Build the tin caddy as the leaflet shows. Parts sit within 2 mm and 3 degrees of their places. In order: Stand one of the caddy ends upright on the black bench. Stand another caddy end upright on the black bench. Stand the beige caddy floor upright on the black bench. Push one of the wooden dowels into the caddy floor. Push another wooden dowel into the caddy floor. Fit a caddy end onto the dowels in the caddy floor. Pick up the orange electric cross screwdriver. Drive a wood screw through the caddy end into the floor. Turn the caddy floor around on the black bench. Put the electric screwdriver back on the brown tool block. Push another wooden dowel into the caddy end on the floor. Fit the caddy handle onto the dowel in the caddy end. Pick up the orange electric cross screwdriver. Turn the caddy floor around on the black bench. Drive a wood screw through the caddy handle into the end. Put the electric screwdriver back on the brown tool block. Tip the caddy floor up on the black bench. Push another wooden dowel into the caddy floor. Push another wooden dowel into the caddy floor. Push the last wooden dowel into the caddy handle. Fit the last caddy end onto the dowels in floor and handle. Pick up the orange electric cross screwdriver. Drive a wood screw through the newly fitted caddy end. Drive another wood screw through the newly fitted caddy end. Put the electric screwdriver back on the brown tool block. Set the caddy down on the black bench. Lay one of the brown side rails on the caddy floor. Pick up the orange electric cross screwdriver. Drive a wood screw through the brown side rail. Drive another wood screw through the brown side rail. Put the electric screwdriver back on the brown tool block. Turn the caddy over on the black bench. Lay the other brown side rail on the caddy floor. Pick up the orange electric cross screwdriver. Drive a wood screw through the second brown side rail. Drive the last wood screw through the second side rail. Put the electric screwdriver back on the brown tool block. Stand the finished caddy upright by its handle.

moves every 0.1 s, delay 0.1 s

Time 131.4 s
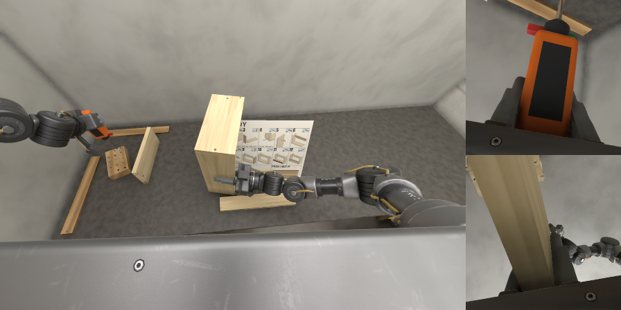C558 R482648320401499516484499401018e603614294 L375614362476565573405500469042e344548272

L557458484500524500500
L558459483500528500500
L559459483500530500500
L560459482500531500500e500482497
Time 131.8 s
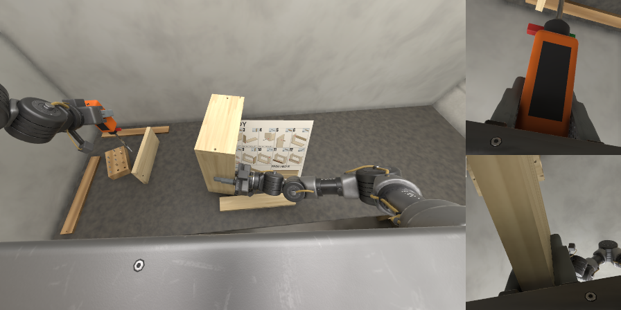C558 R482648320401499516484500401018e603614295 L400596354504565576400500506042e343543271

L561459482500531500500
L561459481500531500500
L561459480500531500500
L560459479500531500500
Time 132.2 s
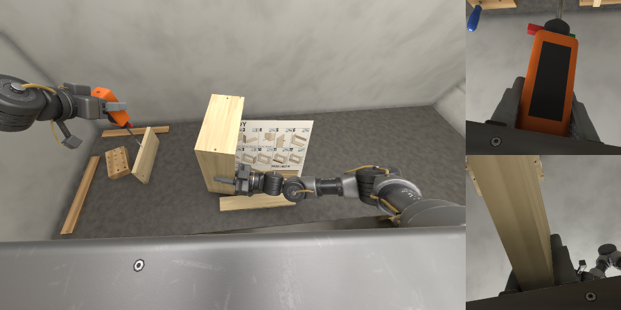C558 R482648320401499516484499401018e602614294 L421582347531565570409499541042e345536273

L560460479500532499500
L560460479500532499500
L560460478500532499500e517476524
L560460477500532500500e521473528
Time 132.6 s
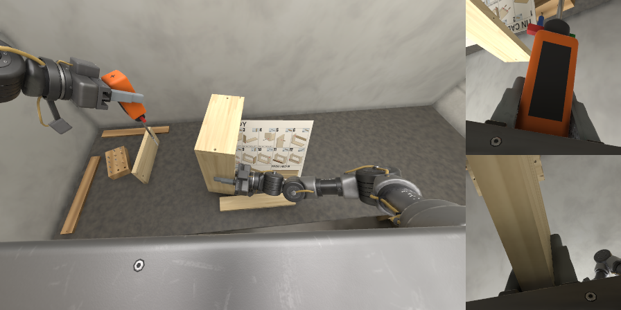C558 R482648320401499516484500401018e602614294 L444566339557565550434500575042e350528280

L560461477500532500500e525473531
L560461476500532499500e529475533
L559464476500529499500
L561472476500523499500
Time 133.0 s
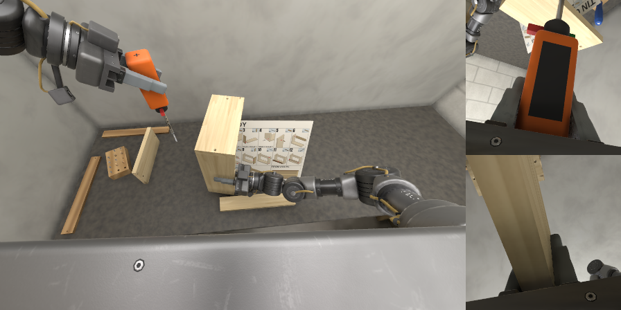C558 R481649320401499516484500401018e602614294 L467552329573565522471500596042e361518293

L561483477500515500500
L550497482500508500500
L534508488e526493520
L515514494500501499500e511502511
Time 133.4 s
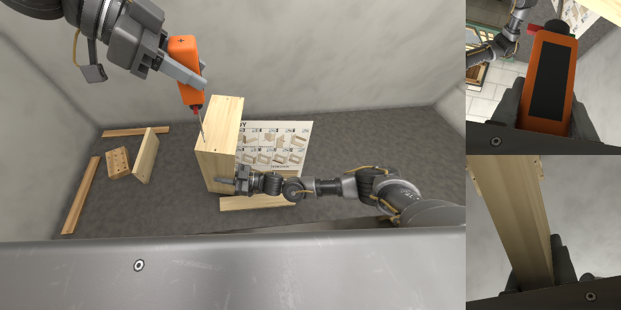C558 R481649320401499516484499401018e602614294 L489547320575566508489500599042e376512305

L503515497e503507506
L498509500e499505502
L499504500
L500500500
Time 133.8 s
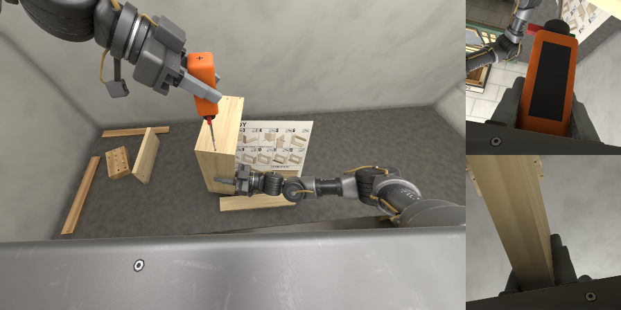C558 R482649320401499516484500401018e603614294 L492552320576565508490500599042e377513306

hold
hold
hold
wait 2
L500501501
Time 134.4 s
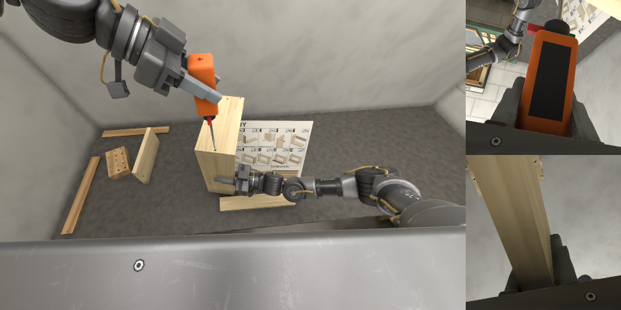C558 R482649320401499516484499401018e602614294 L492552320576565508490500599042e377513306

L500502502
L499504503499500500500
L499505502
L499505501
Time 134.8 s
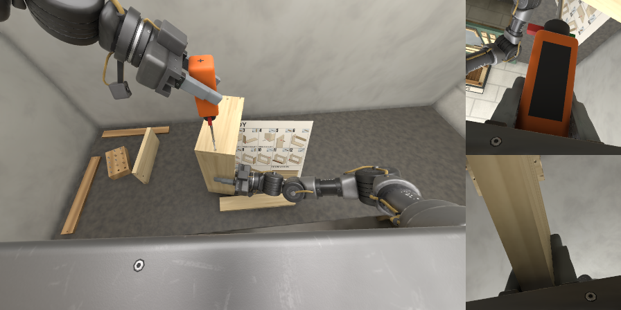C558 R482649320401499516484499401018e602614294 L492554320576565507490501599042e377515307

L500504500
hold
hold
hold
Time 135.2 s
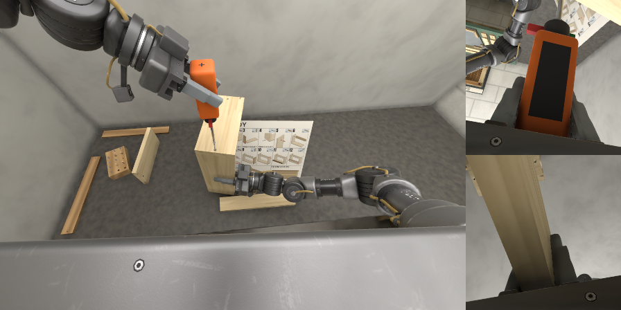C558 R482649320401499516484499401018e602614294 L492555321576565507490501599042e377515308

hold
hold
L499499499
hold
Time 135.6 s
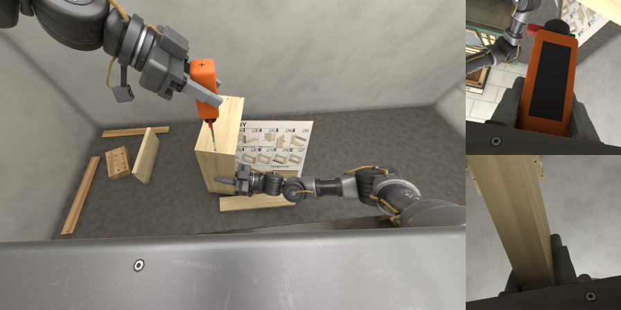C558 R482649320401499516484499401018e602614294 L492555320576565507490501599042e377515308

hold
hold
L499504500
L499508500
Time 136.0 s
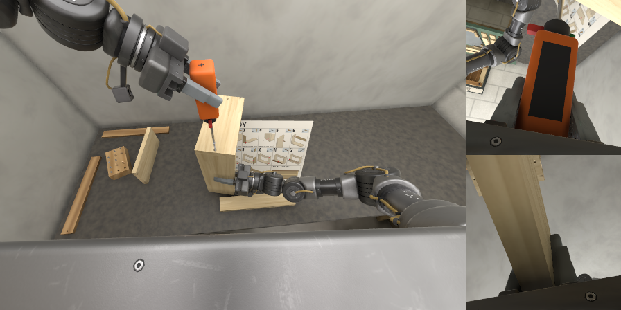C558 R482649320401499516484499401018e602614294 L492555320576565507490501599042e377516308

L499508500
L500505500
hold
L499501499
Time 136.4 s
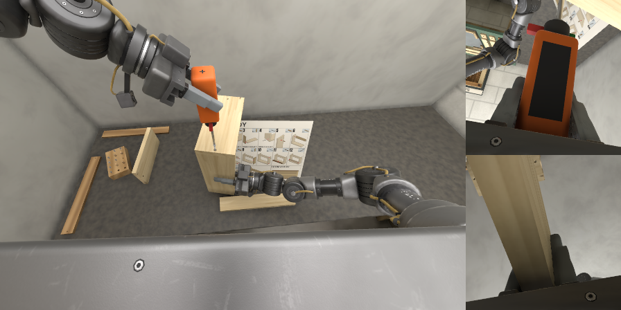C558 R482649320401499516484499401018e602614294 L492558320576565507490501599042e377517308

hold
L499500500
L500500500
L500501500
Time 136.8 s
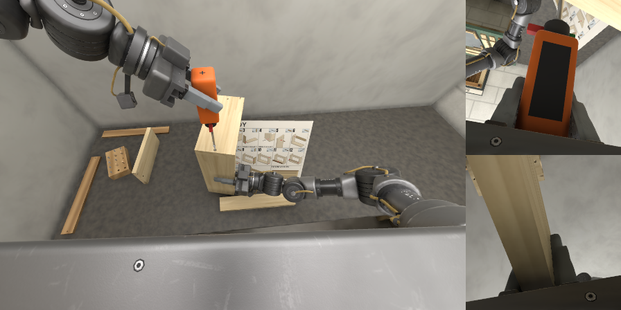C558 R482649320401499516484499401018e602614294 L492558320576565507490501599042e377518308

hold
hold
L499501500
hold
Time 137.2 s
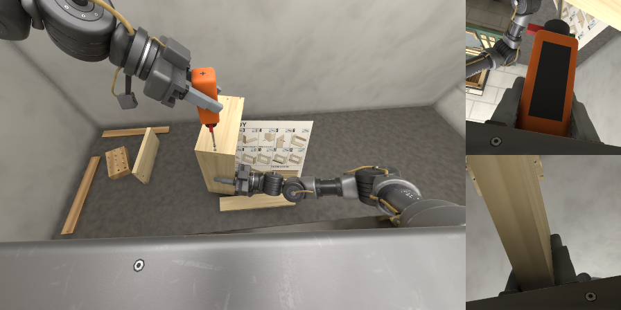C558 R482649320401499516484500401018e602614294 L492559320576565507490501599042e377518309

hold
L500502500
hold
L499503500
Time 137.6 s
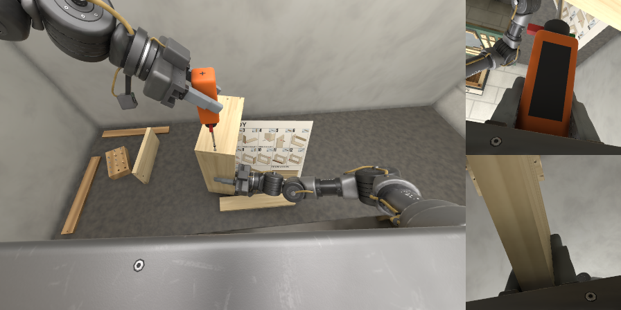C558 R482649320401499516484500401018e602614294 L492559320576565507490501599042e377518309

hold
L500504500
hold
hold
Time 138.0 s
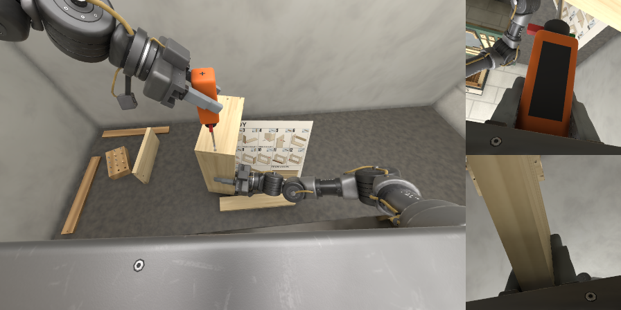C558 R482649320401499516484500401018e602615294 L492559320576565508489501599042e377518309

L500505501
hold
L499505500
L499506500
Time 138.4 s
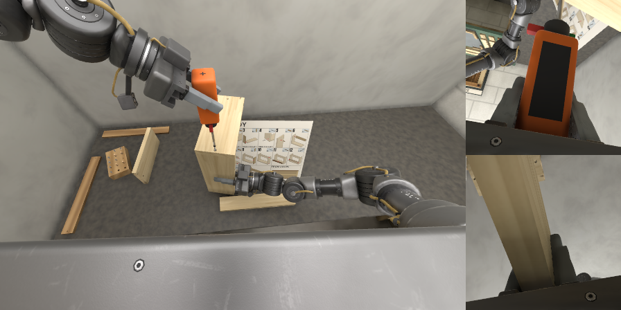C558 R482649320401499516484500401018e602615295 L492559320576565508489501599042e377518309

hold
hold
L500506501
hold
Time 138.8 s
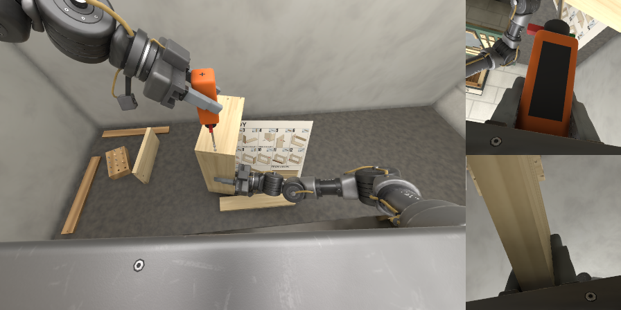C558 R482649320401499517483500401018e602615295 L492559320576565508489501599042e376518309

hold
hold
hold
L500505500
